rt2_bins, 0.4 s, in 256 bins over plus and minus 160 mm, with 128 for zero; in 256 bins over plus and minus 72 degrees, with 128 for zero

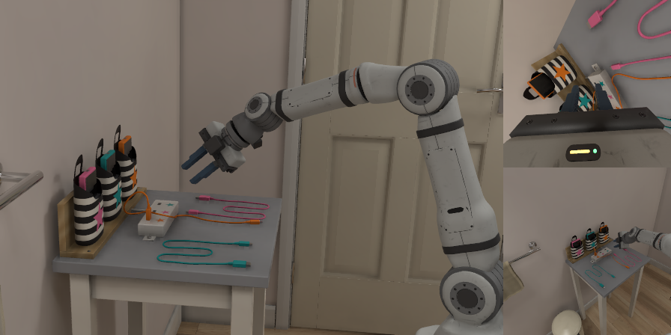R 706 -64 948, 72 15 -68, -69 31 -66, 31. Base. Camera 48 1290 1409, 34 -90 -28, -93 -36 3

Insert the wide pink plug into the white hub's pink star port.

0 129 113 126 147 136 109 184 128 128 128
